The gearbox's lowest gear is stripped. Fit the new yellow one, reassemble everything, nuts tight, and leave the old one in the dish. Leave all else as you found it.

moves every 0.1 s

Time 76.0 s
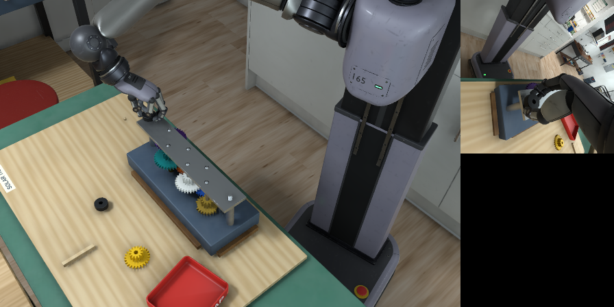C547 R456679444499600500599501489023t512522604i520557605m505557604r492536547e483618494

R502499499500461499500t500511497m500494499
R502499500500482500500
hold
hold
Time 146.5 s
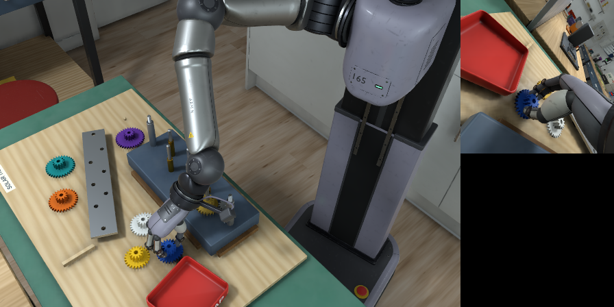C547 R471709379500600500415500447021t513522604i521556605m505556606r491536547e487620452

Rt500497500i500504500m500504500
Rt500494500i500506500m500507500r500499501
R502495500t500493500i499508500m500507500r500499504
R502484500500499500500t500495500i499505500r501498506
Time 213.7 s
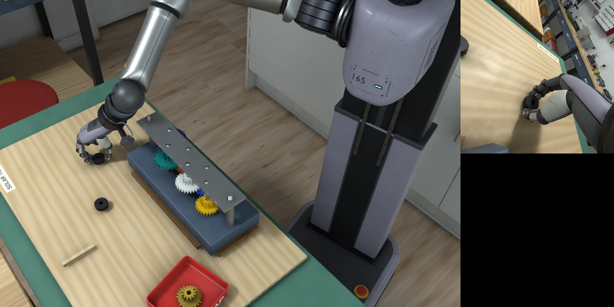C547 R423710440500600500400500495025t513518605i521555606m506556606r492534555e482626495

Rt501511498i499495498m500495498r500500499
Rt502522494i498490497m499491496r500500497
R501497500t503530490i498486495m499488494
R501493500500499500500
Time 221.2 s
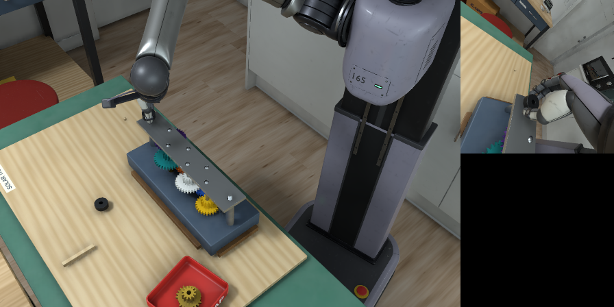C547 R456679444500600500479500598022t513520604i521554606m505555605r491536546e485609487

R502499499500496500500t500503499i499497499m500498499e502494498
R502499499500491500500t500499500i500501500m500501500e504490499
R501500499500484500500t500498500i500502500m500502500
R501499499500467500500t500497500i500503500m500503500
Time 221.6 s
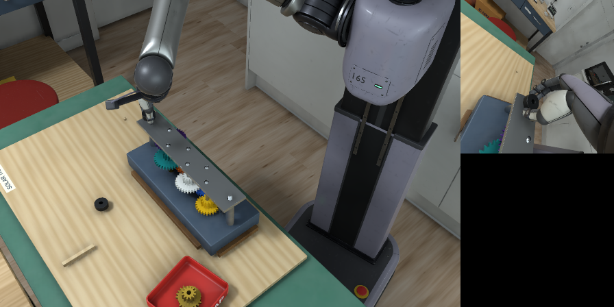C547 R457679444500600500473499596025t513518604i521556606m505556606r491536546e486606487

R501499500500449499500t500496500i500503500m500504500e505503534
R500499500500437499500i499508499m500506499r500499504e505516553
R501499501500436500500t500499500i499506499
R502499500500448501500i499503499r500499504e506535553
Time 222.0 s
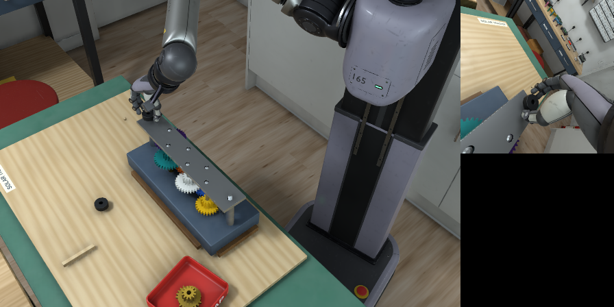C547 R456679444501600500417501556036t513515604i520563605m505563605r491535549e488610502

R502500499500462501500m500501500r501499505
R502500498501472500500e504546533
R502500497501476500500r500499504
R502500498500477500500r500500502e507586521
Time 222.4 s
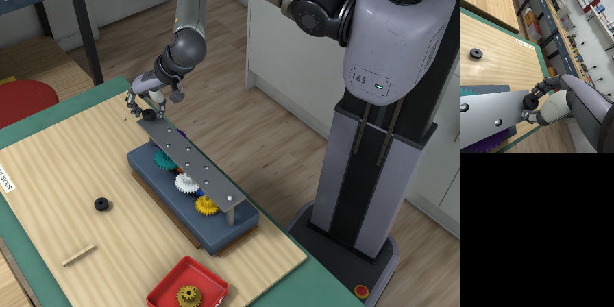C547 R457679444500600500402500518036t513515604i520564605m505564605r492534554e489626515

R501500499500475500500
R501501501500464500500e522566518
R500500501501450500500e528548522
R500500502501439500500
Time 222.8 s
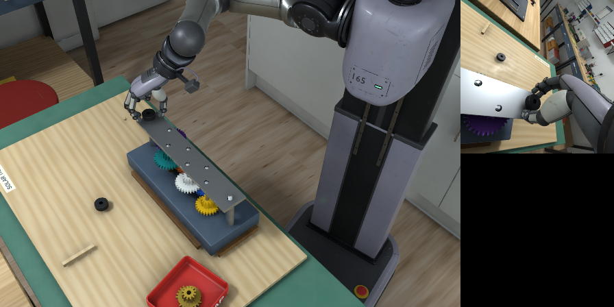C547 R457679443501600500403501475036t513515604i520564605m505564605r492534556e495651522

R500499503500434501500
R500499502499432501500
R500499500499432501500
R499498499499432501500
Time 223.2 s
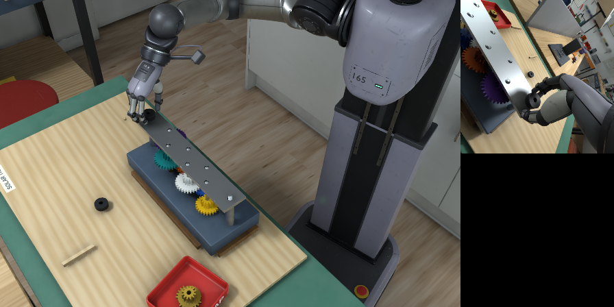C547 R457679444501600501442501418036t513515604i520564605m505564605r492534556e502658526

R500498499500431501500e480467491
R500498498500431500500
R501499498499431500500
R500498499499432499500
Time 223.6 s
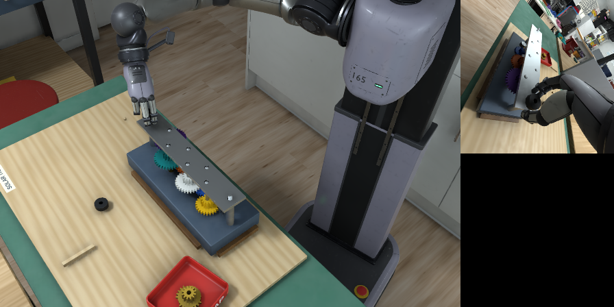C547 R457679444500600502532501405036t513515604i520564605m505564605r492534556e493643521

R500498500499432500500e472426450
R500497499499432500500
R502498497499431499500
R502498496499431499500
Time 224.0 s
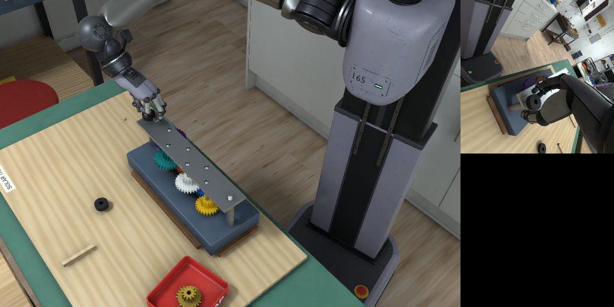C547 R456679445499600501591501459036t513515604i520564605m505564605r492534556e485621502

R502499496500434499500
R502499498500453499500
R502499499500475499500
hold
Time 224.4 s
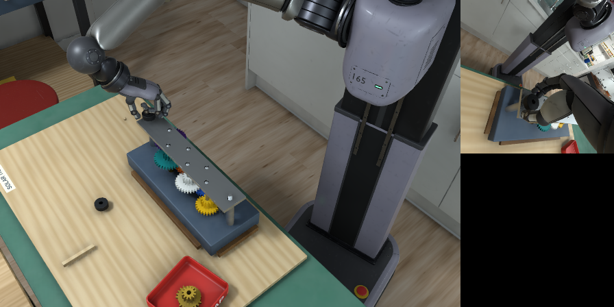C547 R457679444500600500598499519036t513515604i520564605m505564605r492534556e482616488

hold
R501499500500500501500
hold
R501499500
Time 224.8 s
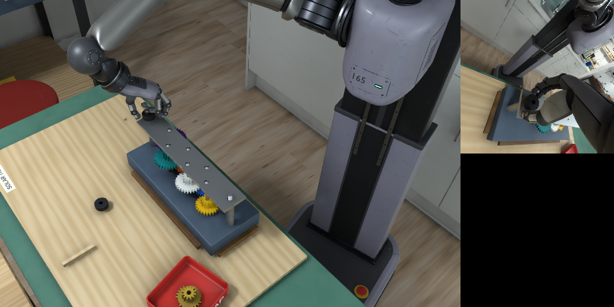C547 R456679444500600500598500521036t513515604i520564605m505564605r492534556e482616487

Rt500503500i500497500m500497500
R501499501500501500500t500505500i500496500m500496500
R501500501500502500500i500496500m500496500
Rt499504500i500496500m500496500
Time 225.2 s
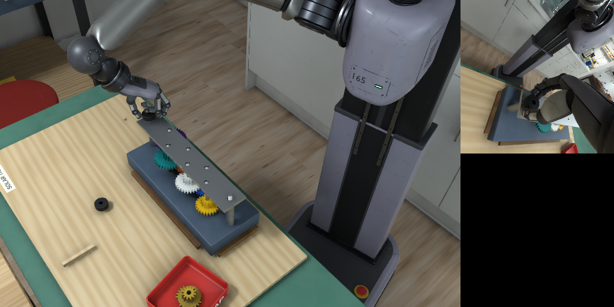C547 R456679444500600500598500520029t513519604i520560605m505560605r492534556e482616488

Rt499501500i500496500m500496500
Rt500499500i500496500m500496500
R501499500500501500500i500496500m500501500
R501499499500506500500i500498500
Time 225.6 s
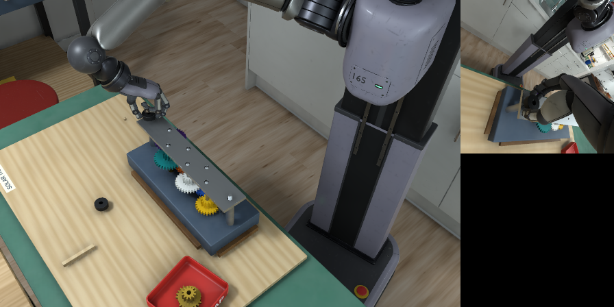C547 R457679444500600500598500518027t513518605i520556605m505558605r492534556e482616488

R501499499500513500500t500506499i499500500m500498499
R501499500500531501500t501510498i499497499m500495499r500500497e501508523
R501499500500549501500t501506499i499498499m500496499
R501499501500562501500t501506499i500497499
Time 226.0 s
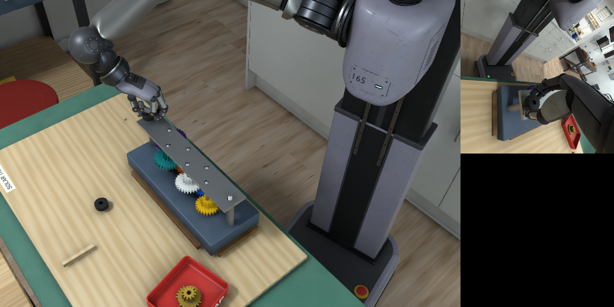C547 R456679444499600501597501477024t512520604i520557605m505558605r492534553e483618495

R501499502499567500500t501507499i499496499m500496499r500500498
R501500501499568500500t501508499i499495499m500494499r500500498
R502500499499568499500i499494499m500492498r500500498e526572558
R501501498499568500500t503508498i499493498m500491497r500500498
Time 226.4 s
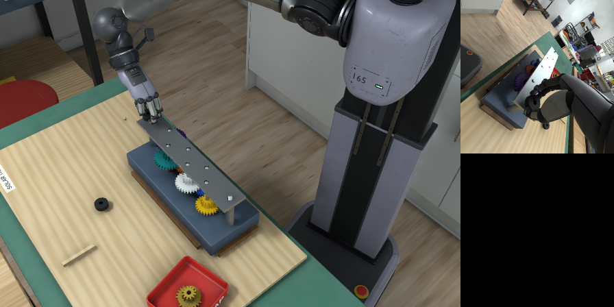C547 R457679444500600501559501419024t511521604i520557605m505558606r492534551e489633516

R500500500499569500500t503510497r500500498
R500500501499570501500t503511497r500500498
R500500501500570501500r500501498
R500500501500570501500
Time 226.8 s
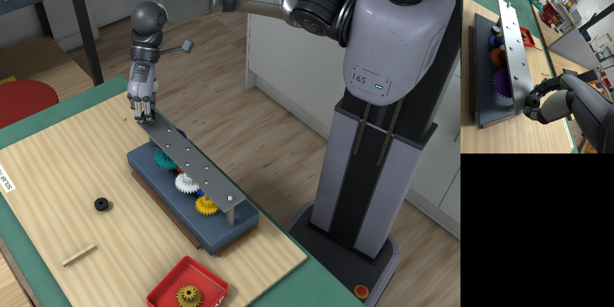C547 R457679444501600501469501405023t512522604i520557605m505558605r492535548e499653526

R500500501500569501500e507504506
R500500501500569501500
R500499501500569501500t501509498r500501499
R500499501500569502500
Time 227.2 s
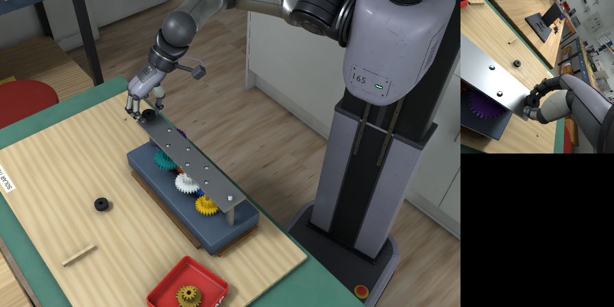C547 R457679444502600500409502459023t513522604i520557605m505558605r492535547e499650526

R501499501500569502500
R501500501501569502500
R501499502501569501500
R501499502501569501500
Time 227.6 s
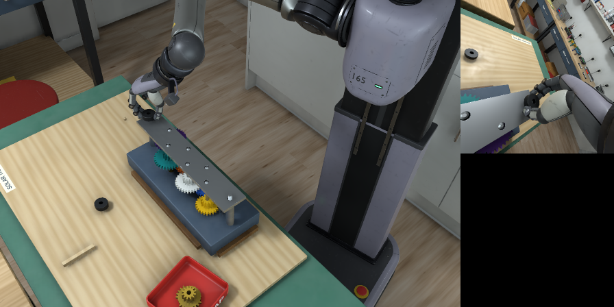C547 R456679444501600499408501540023t514521604i520557605m505557605r492536547e488629513

R501499501501569501500
R502500501501569501500e492459440
R502499501501566500500t499512497m500495498e499460443
R502498500501548501500
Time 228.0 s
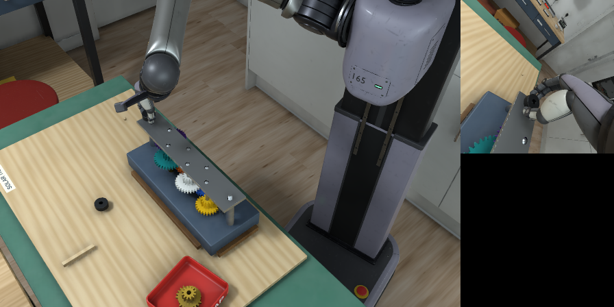C547 R456679444501600500466500594023t514520604i520556605m505556605r492536547e484613492

R502498500501526501500
hold
hold
hold
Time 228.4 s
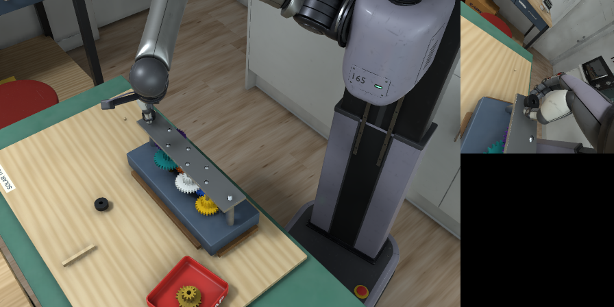C547 R456679444500600501480499598023t513521604i520556605m505557605r492536547e484610487

R502499501500498500500t499509498i499496499m500495499e502496500
R502499501499496500500t500503500i500498500m500498500e503493500
R502499501500491500500t500499500i500501500m500501500e504491501
R502499501500483500500t500498500i500502500m500502500
